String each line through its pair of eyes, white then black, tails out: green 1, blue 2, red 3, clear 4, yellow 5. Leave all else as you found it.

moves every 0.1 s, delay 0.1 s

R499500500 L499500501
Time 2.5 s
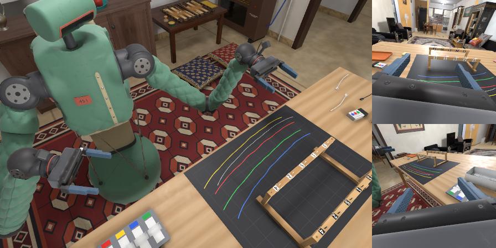C550 R439643325598517495496491400110e311736315 L591631410556507418418513445110e530743493

Le504494509
Le505489523
R498501501 Le506485534
Le506483537
Le506481536
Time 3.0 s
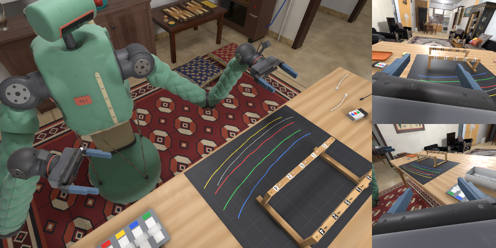C550 R438643325598517495496491400110e311736315 L592631410556507418418513445110e531739505

Le505480534
Le505479533
Le505479532
L498500500e505478531
Le505477530
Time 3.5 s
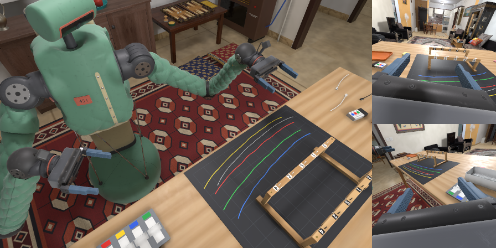C550 R439643325598517495496491400110e311736315 L592631410556507418418513445110e531730522

Le504476529
Le504476527
Le504478522
hold
hold
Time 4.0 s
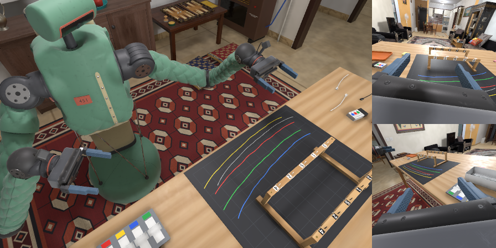C550 R438643325598517495496491400110e311736315 L591631410556507418418513445110e532721534

hold
R520499502501502501500 L495500489507500503460
R540498503502504502500 L492500478513500506460
R553497505502504503500 L491501472517500508460
R553497504503505503500 L490502472517501508460e539431502
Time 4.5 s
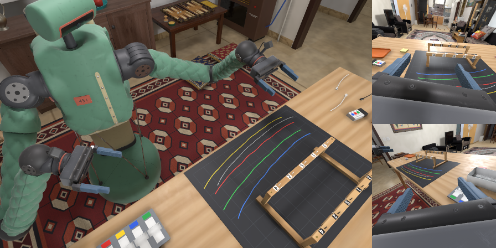C550 R452642325598520491492493401110e327734312 L590632403555523420417514447086e541708534

R551496505503505503500 L487499472518501508460e539426499
R549496505502505503500 L487500473517501508460e535425494
R551497505502505503500 L488500472517500508465
R552497505503505503500 L488503472517500508500
R552497505503505503500 L488504471518501509500
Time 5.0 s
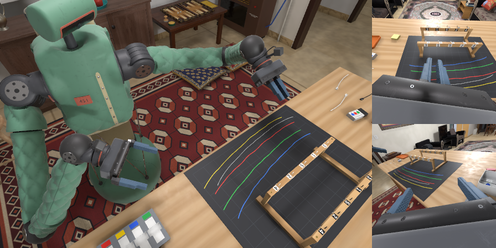C550 R479640327595526484484497401110e357728310 L585632388549553431414517452012e557671532

R552496505502505503500 L487505471518501509500
R550496504502505502500 L487505471517501508500
R546496504502504502500 L486506471517500508500
R529498503502503501500 L486507470516500508500
L486507468517501508500
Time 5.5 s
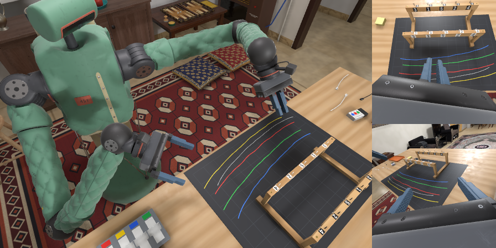C550 R503639330593531478477500403110e379721312 L579636372538578451411518458012e564627520

L485508468517501508500e500424453
R497500500500500500500 L485508468517501508500e497431447
L487510469516501508500e495441443
R500500501 L489508472515500508500e494450444
L491504482510500505500
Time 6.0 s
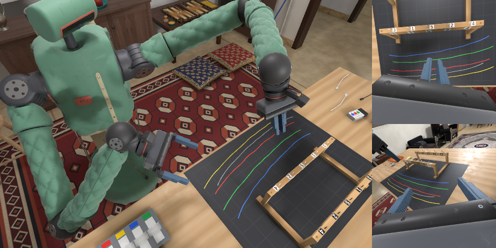C550 R503639329592531478477500403110e380721312 L573640356525594476408516464012e563594496

L495501493
hold
hold
hold
hold
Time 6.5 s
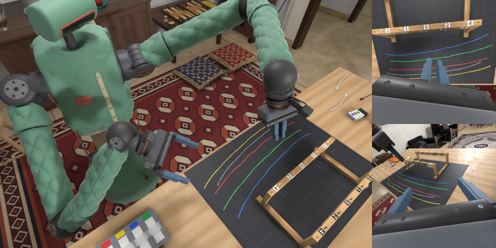C550 R503638330592531478477500403110e380720312 L573640354524595480408515465012e562591492

R498501499 L498500500
R497501500 L497500501
hold
hold
hold
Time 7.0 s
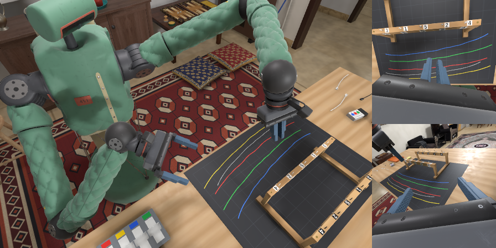C550 R503639329593531478477500403110e379721312 L572640354524595480408516465012e562591492

L498507501502507501500
L498514501504514501500
L498518502505518501500
L497517502505519501500
L497516502505519502500
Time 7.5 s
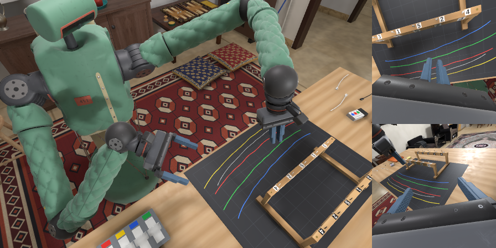C550 R503639329592531478477500403110e380721312 L572647355518597481402515487012e563594492

L497516501505518502500e504507491
L497516501505518501500e504507490
L498517502505518501500e504507490
L498516502505518501500
L497516502505518502500
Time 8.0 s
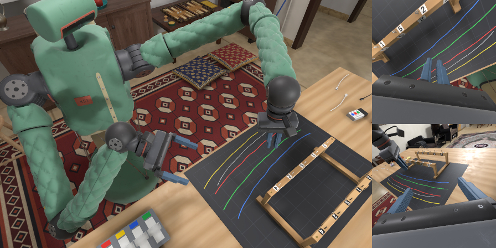C550 R503639329592531478477500403110e380721312 L571655355509598486403512521012e565598490

L497516502505518502500
L498516502505518501500
L498516502505518501500
L498516502505518501500
L498516502505518501500
